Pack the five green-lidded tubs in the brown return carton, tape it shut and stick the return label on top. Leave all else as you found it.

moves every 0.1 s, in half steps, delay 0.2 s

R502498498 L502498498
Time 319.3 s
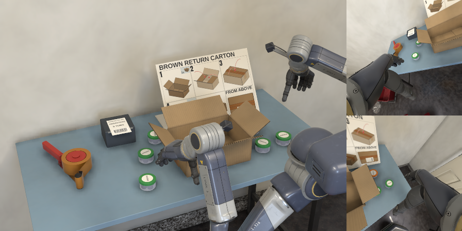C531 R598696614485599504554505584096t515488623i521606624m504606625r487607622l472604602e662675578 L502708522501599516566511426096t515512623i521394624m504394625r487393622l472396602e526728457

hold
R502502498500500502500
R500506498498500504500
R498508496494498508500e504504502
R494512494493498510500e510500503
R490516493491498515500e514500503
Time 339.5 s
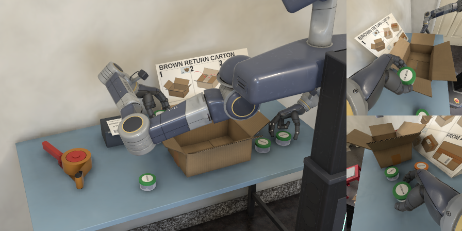C531 R604759643480576439405500531074t515503624i524591625m506592625r490540566l478539560e688707610 L487711607540588475447500415054t515489625i524420626m506421626r490458556l478458551e472681526

L607518520502508500500e503516526
L605524518502508500500e506522530
L603530515504510500500e508524536
L601538511502514500500e508526540
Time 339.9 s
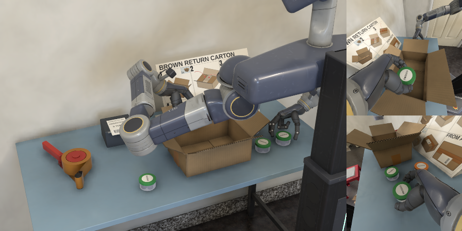C531 R604759643480576439405500531074t515503624i524591625m506592625r490540566l478539560e688707610 L511714612538588472442500419054t515489625i524420626m506421626r490458556l478458551e472684531

L597546507500516498500e513528547
L592556503498520496500e517530551
L580560498496524496500
L548538495
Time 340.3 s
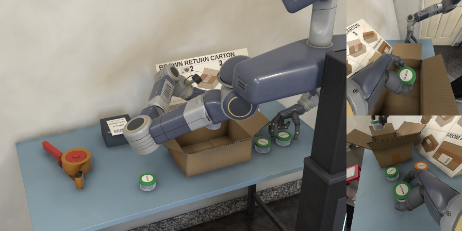C531 R604759643480576439405500531074t515503624i524591625m506592625r490540566l478539560e688707610 L533723615535588469434500425054t515489625i524420626m506421626r490458556l478458551e474690540

L514512497500504498500
hold
hold
L500498498
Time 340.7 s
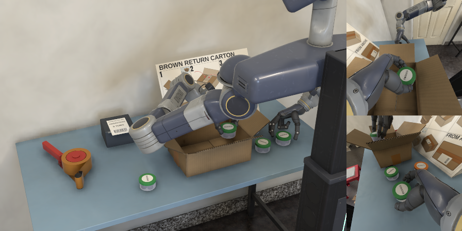C531 R605759643480576439405500531074t515503624i524591625m506592625r490540566l478539560e688707610 L545731615533587463425500433054t515489625i524420626m506421626r490458556l478458551e477694547

hold
L502514498
L500544498500500498500
L500564498500500496500
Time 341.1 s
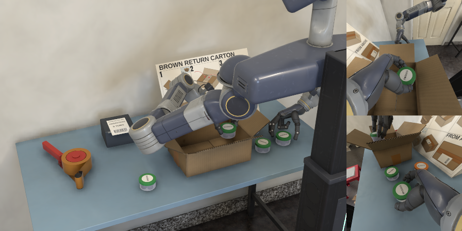C531 R605759643480576439405500531074t515503624i524591625m506592625r490540566l478539560e688707610 L544731615534587463425500433054t515489625i524420626m506421626r490458556l478458551e477695547

L500570498e516528493
L500570498e514524495
L500570498e516524497
L500558498
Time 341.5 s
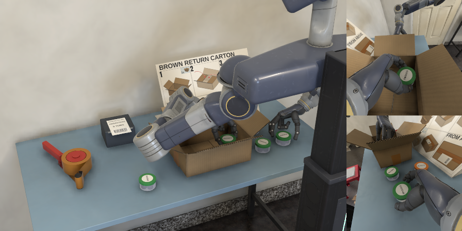C531 R605759643480576439405500531074t515503624i524591625m506592625r490540566l478539560e688707610 L545746614535586463425502433054t515489625i524420626m506421626r490458556l478458551e480700545

L500536498
L500518498
hold
hold
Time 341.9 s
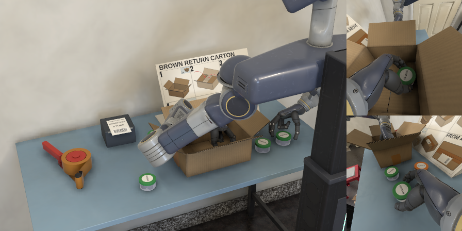C531 R605759643480576439405500531074t515503624i524591625m506592625r490540566l478539560e688707610 L545757614535586463425502433054t515489625i524420626m506421626r490458556l478458551e484705545

hold
Rt500509500i500492500m501492500 Lt500491499i500505499m500504499
Rt500513500i500488500m501488500 Lt499500500i500501500m500501500
Rt500512500i500488500m500488500 Lt500501500i500498500m500498500
Rt500502500i500499500m500499500 Lt500502500i500497500m500497500
Rt500508500i499498500m500500499r500500498l501500498 Lt501503500i500496500m500496500
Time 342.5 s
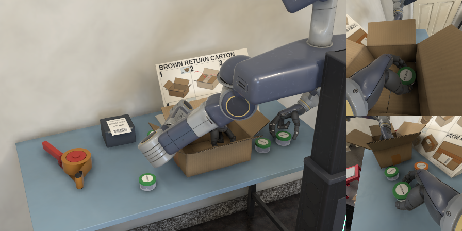C531 R605759643480576439405500531057t515511624i524583626m507583625r490540566l478539560e688707610 L545757614535586463426502433056t515491624i524419625m506421626r490458556l478458551e484705545

Rt501515499i499495500m500497499r500500497 Lt500507500i500492500m500491500r500501502l500501501
Rt501516498i499492499m500494498r500500497l501501497 Li500492500m500491500r500503503l501503503
Rt501517498i499489499m500491499r500500497 Lt500503500r500501506l500501504
Ri499488499r500500497l501500497 Lr500500504l500501503
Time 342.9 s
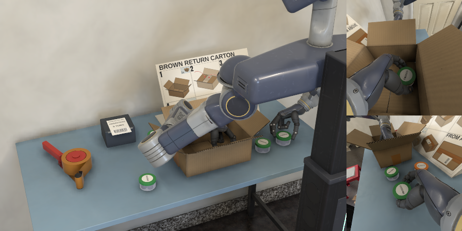C531 R605759643480576439405500531055t515513625i524584626m507583625r490540564l479539558e688707610 L545757614535586463426502433065t515495625i524414626m506415626r490458556l478458551e484705545

Rr500500497l500500498 Lr500501503l501501505
R500476502500498500500r500500497l500500498e507484512 L496476498r500500502
R500432506498494500500r500501497l500500498e513468525 L486438499502498500500r500500502l501500504
R496402504496490500500e512462533 L466418496502494500500r500500502
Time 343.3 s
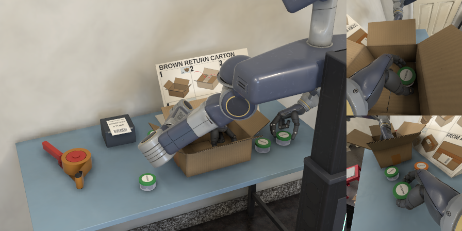C531 R605759643480576439405500531054t515513625i523583625m507582625r490540561l479540555e688707610 L544757614535586463426502433074t515498625i524409626m506409626r490460562l478461556e484705545

R488394497496488502500t501518497i500490499r500501498l500501498e506460538 L444420493500490498500r500500502l500500501
R475396487496488502500e500462538 L425430488500488498500r500500502
R463402482498488504500e494468538 L417436480500488500500
R453410476498490504500i499490499r500501499l500501499e486472541 L414440473500486500500
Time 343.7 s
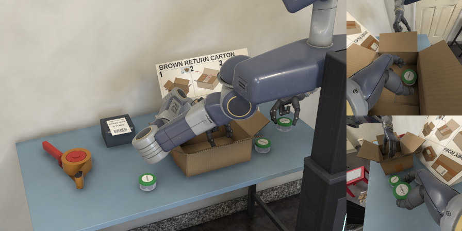C531 R604741644483575436403500525054t515513625i524583625m507581625r490541558l479540553e691699616 L537742614537586465429502430074t515498625i524409626m506409626r490460565l479461560e479699541

R440418471500492504500e478474543 L414442469502486500500
R428432466500492504500e468478548 L414446463502486502500
R420448464500492502500r499501499e455482554 L414450459500484502500
R412464463500492502500e443486555 L412456459500484500500
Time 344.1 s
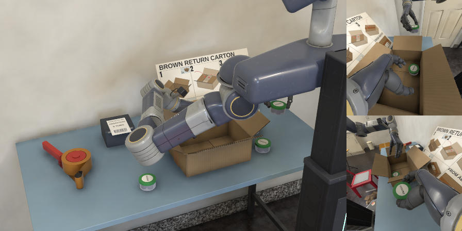C531 R593721639487574434401498517054t515513624i524583625m507581625r490542557l478541551e688692625 L518728609540587471437503423074t515498625i524409626m506409626r490460566l479461560e476692529

R406478461500490502500e433490554 L410464457502482498500
R404494459500490502500e423494550 L407474455502480498500
R402506461500492502500e418500542 L405484455502480498500
R404518463500494500500e414504535 L405498455502480496500
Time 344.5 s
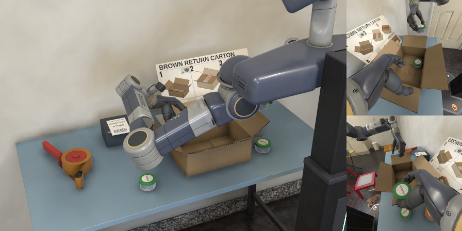C531 R574712631491574434401497510054t515513624i524583625m507581625r489542556l478542551e676689637 L498718600544587477448504415074t515498625i524409626m506409626r490460566l479461560e476687517

R406528463500494500500e411510525 L408514457502478496500
R410536463500494502500e411512517 L414534459500478498500
R412540463500494502500e410512511 L424552458500478500500
R414544461502494500500e410510505 L444568459498480502500
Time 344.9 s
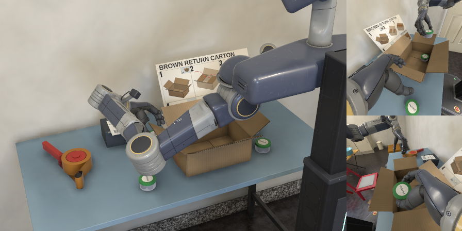C531 R552716622496574433400497503054t515513624i524583625m507581625r489542556l478542551e656689645 L477718591550586487463507408074t515498625i524409626m506409626r490460566l479461560e479686509

R416544458504496498500e410510497 L468582462494482502500
R417544454506498498500e409506491 L492590464492484504500
R419542450506498498500t503518497r500501500e409500487 L514594469490484505500
R440532459506500498500 L521572479492488504500
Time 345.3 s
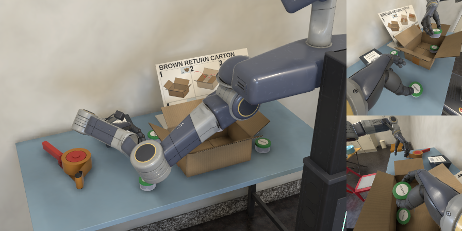C531 R532725613500575433400498498054t515513624i524583625m507581625r489542556l478542551e636691646 L464733582551586493478506403074t515498625i524409626m506409626r490460566l479461560e482691506

R475516481 L514532491
hold
R504500504500500500500
R504500502500500500500
